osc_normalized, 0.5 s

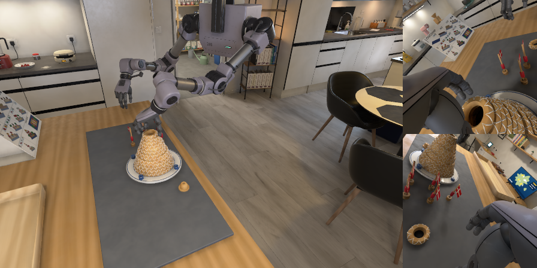R 463 -366 1004, 0 0 -100, 87 50 0, 65, tips 15 7 124, 24 87 125, 5 87 125, -11 40 67, -27 37 59. L 647 37 1050, 0 -1 -100, -41 91 -1, 75, tips 15 -1 124, 24 -90 125, 5 -91 125, -11 -41 62, -27 -38 57. Base. Camera 1201 751 1583, -67 -52 -53, -62 79 1

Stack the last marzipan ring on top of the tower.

[-0.032, 0.155, -0.147, -0.001, -0.001, 0.117, -0.36, 0.000, -0.007, 0.000, 0.000, 0.000, 0.000, 0.000, 0.000, 0.000, 0.000, 0.000, 0.000, 0.000, 0.000, 0.000, -0.080, 0.165, 0.184, 0.000, -0.003, 0.042, -0.54, 0.000, 0.000, 0.000, 0.000, 0.000, 0.000, 0.000, 0.000, 0.000, 0.000, 0.002, 0.012, -0.001, 0.001, 0.007, 0.000, 0.000, 0.000]
